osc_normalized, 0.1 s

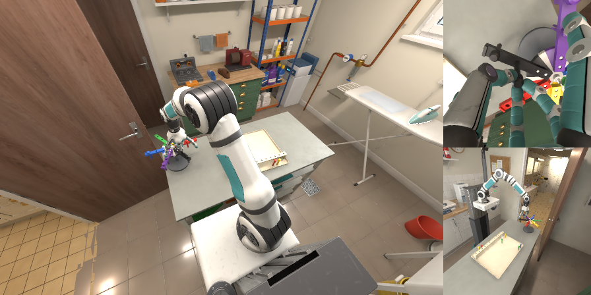R 617 168 248, 1 1 -100, 100 0 1, 11, tips 0 -13 145, 89 -29 145, 8 12 145, -8 11 145, -90 -29 145. Base. Camera 13 159 933, 58 -25 -78, -39 -92 0

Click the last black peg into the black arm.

[0.002, 0.001, -0.050, 0.000, 0.000, 0.000, 0.81, 0.000, 0.000, 0.000, 0.000, 0.000, 0.000, 0.000, 0.000, 0.000, 0.000, 0.000, 0.000, 0.000, 0.000, 0.000, 0.000, 0.000, 0.000]
